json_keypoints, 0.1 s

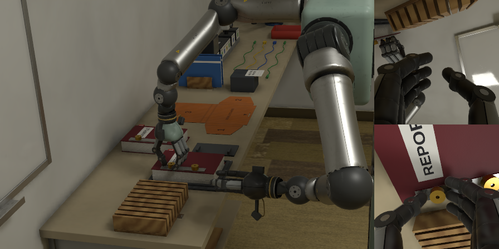R 573 -24 76, 0 1 -100, -99 17 0, 28, tips 0 -24 145, 23 21 147, 0 22 147, -23 22 146. L 357 201 138, 98 -18 -7, 19 91 37, 15, tips 0 18 144, 23 -15 146, 0 -15 146, -23 -15 146. Base. Camera -30 1720 956, 27 -89 -38, -96 -27 -6
{"right": {"points": [573.0, -25.5, 196.1, 596.4, -28.2, 76.1, 549.5, -20.4, 76.2], "thumb": [0.0, -23.5, 144.7], "index": [23.0, 21.2, 146.5], "middle": [0.0, 21.7, 146.7], "ring": [-23.0, 21.7, 146.4]}, "left": {"points": [238.8, 222.5, 146.2, 359.9, 216.5, 144.6, 353.2, 184.7, 131.7], "thumb": [0.0, 17.5, 144.4], "index": [23.0, -15.0, 146.0], "middle": [0.0, -15.2, 146.3], "ring": [-23.0, -15.3, 146.3]}, "base": [0.0, 0.0, 0.000]}

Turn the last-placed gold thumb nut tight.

{"right": {"points": [572.8, -25.6, 196.3, 595.2, -15.9, 76.4, 550.2, -31.8, 76.2], "thumb": [0.0, -23.8, 144.6], "index": [23.0, 21.3, 146.5], "middle": [0.0, 22.3, 146.7], "ring": [-23.0, 21.8, 146.4]}, "left": {"points": [238.8, 222.1, 146.4, 359.9, 216.1, 144.6, 353.1, 184.4, 131.8], "thumb": [0.0, 17.6, 144.2], "index": [23.0, -15.8, 146.1], "middle": [0.0, -15.1, 146.2], "ring": [-23.0, -15.5, 145.9]}, "base": [0.1, -0.1, 0.000]}
